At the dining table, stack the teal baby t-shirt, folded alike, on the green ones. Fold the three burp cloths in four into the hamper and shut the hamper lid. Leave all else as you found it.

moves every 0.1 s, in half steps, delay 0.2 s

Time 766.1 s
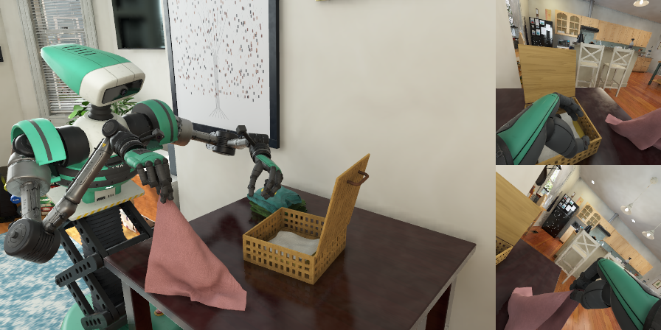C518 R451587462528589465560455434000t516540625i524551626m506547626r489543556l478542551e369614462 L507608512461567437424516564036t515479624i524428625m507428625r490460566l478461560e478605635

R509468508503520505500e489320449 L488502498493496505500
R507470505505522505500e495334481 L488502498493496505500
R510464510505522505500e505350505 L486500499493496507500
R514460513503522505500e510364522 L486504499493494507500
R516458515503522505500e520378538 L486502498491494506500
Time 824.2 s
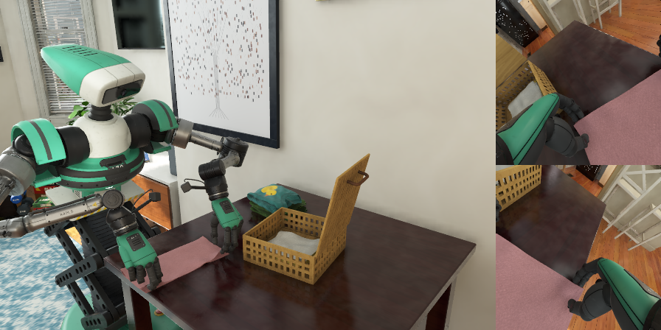C518 R433645464493597521565521427031t515524625i524569625m506570625r490540566l479539559e337603452 L478645503480597509435479573030t515476624i524431625m506430625r490460566l479461560e487604600

R504480499 L500480498
R502474498 L502476500
R500472500e507482493 L502472500
R498472500 L500472502
R496474499 L497472506
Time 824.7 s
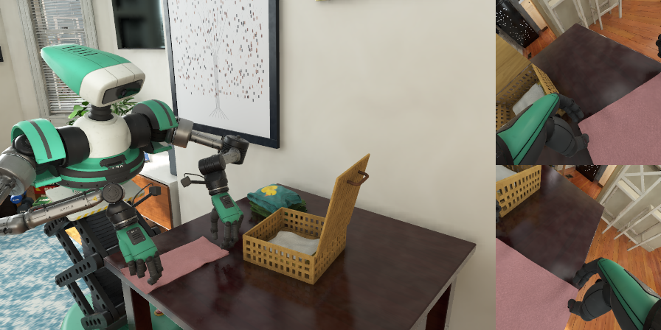C518 R434640464493597521565521427030t515524625i524569625m506570625r490540566l479539559e338602451 L478640503480598509435480573030t515476624i524431625m506430625r490460566l479461560e488602600

R496474499 L499472508
R496478499 L499478506
R496486499 L497486506
R498494500
hold
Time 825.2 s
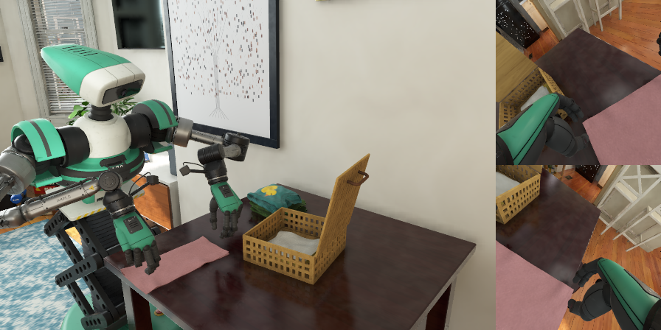C518 R433633464493597521565520427030t515524625i524569625m506570625r490540566l479539559e338599450 L478632504480598509435480573030t515476624i524431625m506430625r490460566l479461560e489599600

hold
hold
R498502500498496498500t500495500i500505500m500505500 L502500502t500507500i500493500m500494500
R496500499499490494500t500489500i500511500m500511500 L502496502500498500500t500512500i500488500m500488500
R496498499498486489500t500485500i500515500m500515500 L502494502498498500500t500514500i500487500m500487500
R496498497498482487500t500483500i500517500m500517500 L502492502
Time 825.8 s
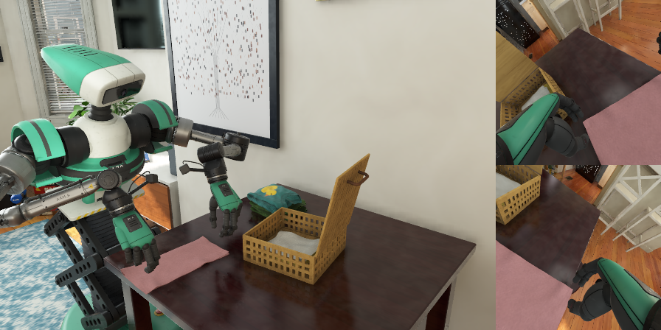C518 R433632464493598521566520428032t515523625i524570625m506571625r490540566l479539559e338599450 L478632504480597509435479573033t515477624i524429625m506429625r490460566l479461560e489599600

R494498497499478486500t500485500i500514500m500514500 L503492505498498500500
R494498497497476483500i500509500 L503490505
R494498497497476483500 L503490505498498500500
R494498499497476483500 L503490505496498499500
R494500499497476483500 L503490505
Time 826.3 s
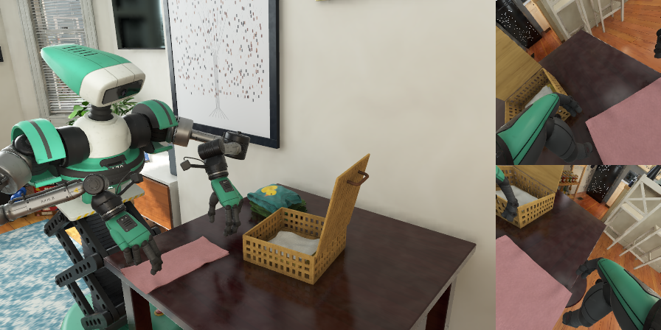C518 R432631463502598518580509441077t515501625i524593626m507593625r490540566l479539559e328597451 L479629505480598508434481572060t515491624i524416625m506416625r490460566l479461560e489598601

R494500497497476483500 L503490505498498500500
R494502497497476483500 L505488505498498498500
R494502499499474484500 L505488505498498498500
R496502499499474484500 L505490505498498500500
R496502499497476483500 L503490505498498500500
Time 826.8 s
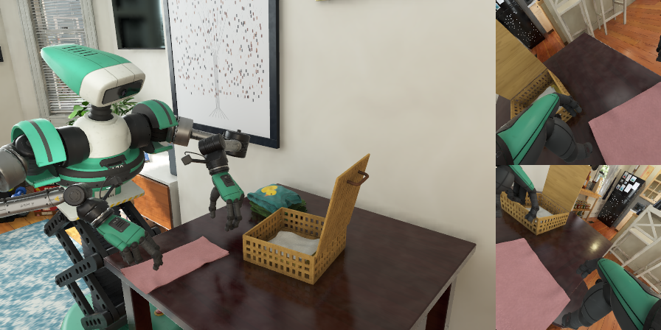C518 R431631462513598517592494461080t515499625i524594626m507594625r490540566l479539559e317593454 L480626506481598505432483572060t515491624i524416625m506416625r490460566l479461560e489597603

R496502499497476483500 L504490503498498500500
R494504497497476483500 L504488503496498499500
R496504497497476483500 L505488505496496499500
R496504499497476483500 L505488505496496499500
R496506499497476485500 L506488503496496499500
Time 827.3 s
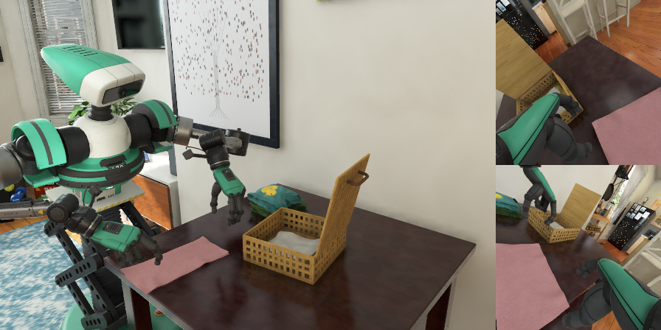C518 R430631462524595519596479484080t515499625i524594626m507594625r490540566l479539559e310589456 L481622507481598502431485571060t515491624i524416625m506416625r490460566l479461560e489596604

R496508501497474485500 L506488503494496499500
R496510501497474483500 L506488503494496499500
R496512501497474483500 L506490501494496499500
R496512499497474483500 L506488501494494497500
R496514499497474483500 L508488501494494497500
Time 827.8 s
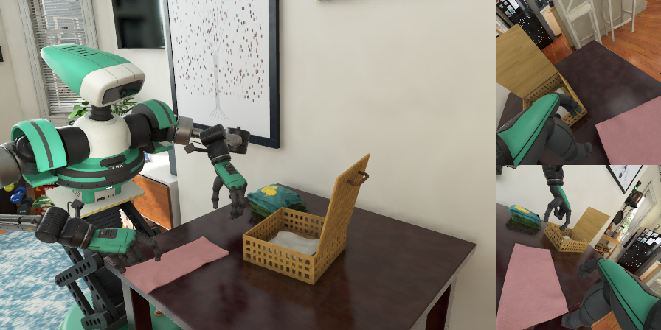C518 R429632462534591523593464507080t515499625i524594626m507594625r490540566l479539559e308589457 L483618508482598497428489568060t515491624i524416625m506416625r490460566l479461560e490595607

R496518501497476483500 L508488501494496499500e501486506
R498520502497476483500 L508488499494496499500
R498520500497474483500 L508488499494496499500
R498524500497474483500e518528499 L508488501496496499500
R498526500497476485500 L508488501494494499500
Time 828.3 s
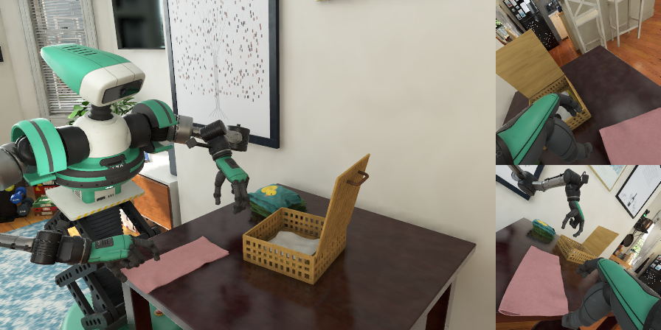C518 R429635462542586529582450528080t515499625i524594626m507594625r490540566l479539559e310595458 L485614507484598490425494565060t515491624i524416625m506416625r490460566l479461560e490593609

R498530500496478487500 L508488501492494499500
R500542502498482489500 L508490503492494499500
R502552500497486491500 L508490503492492499500
R502550500499488494500 L506492501492494499500
R500540500499492496500 L504496501494496497500
